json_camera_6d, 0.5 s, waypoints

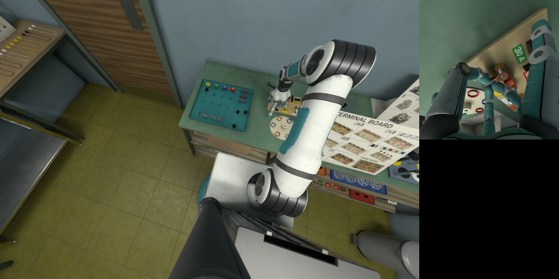R 442 -231 926, 18 39 90, 95 17 -26, 9, tips 0 -11 133, 102 -33 138, 7 11 133, -8 11 133, -107 -35 135. Base. Camera 818, 0 -36 -93
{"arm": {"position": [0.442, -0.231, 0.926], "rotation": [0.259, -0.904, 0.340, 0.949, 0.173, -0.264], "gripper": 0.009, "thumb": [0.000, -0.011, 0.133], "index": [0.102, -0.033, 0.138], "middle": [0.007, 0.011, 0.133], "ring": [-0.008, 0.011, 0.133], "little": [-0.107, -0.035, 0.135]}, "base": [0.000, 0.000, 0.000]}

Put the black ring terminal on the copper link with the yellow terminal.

{"arm": {"position": [0.442, -0.229, 0.932], "rotation": [0.259, -0.904, 0.339, 0.949, 0.173, -0.263], "gripper": 0.000, "thumb": [0.000, -0.009, 0.131], "index": [0.102, -0.033, 0.138], "middle": [0.005, 0.008, 0.131], "ring": [-0.006, 0.008, 0.131], "little": [-0.107, -0.034, 0.135]}, "base": [0.000, 0.000, 0.000]}
